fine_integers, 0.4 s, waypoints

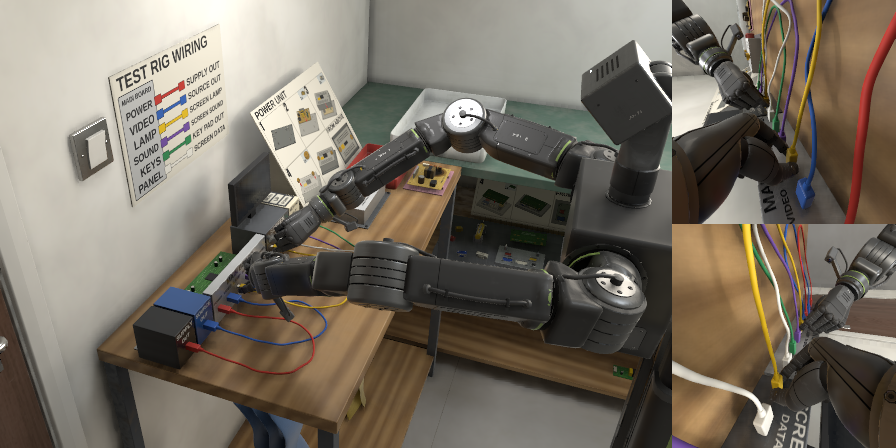R 717 -79 39, 76 0 -66, 2 100 2, 3, tips 12 28 104, 13 48 105, 6 38 53, -8 36 47, -18 35 43. L 719 78 40, 75 -1 -66, 1 100 0, 2, tips 14 -29 104, 16 -49 106, 5 -38 53, -8 -37 47, -18 -35 43. Base. Camera 168 1009 851, 30 -80 -53, -93 -36 1
71671,-7856,3904,276,22849,99,279,1213,2755,10448,1334,4786,10550,578,3803,5285,-809,3554,4721,-1827,3468,4303,71851,7805,3983,136,22894,-120,195,1373,-2891,10449,1554,-4876,10598,537,-3814,5321,-831,-3659,4696,-1815,-3523,4276,0,0,0

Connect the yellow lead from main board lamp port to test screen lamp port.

72289,-7862,3841,314,22841,-69,0,1526,4966,9654,1737,2772,9642,576,3800,5269,-909,3654,4721,-1782,3495,4368,72535,7891,3828,187,22883,27,0,1539,-5396,9347,1833,-2249,9299,533,-3786,5394,-838,-3678,4665,-1785,-3524,4277,12,-6,0
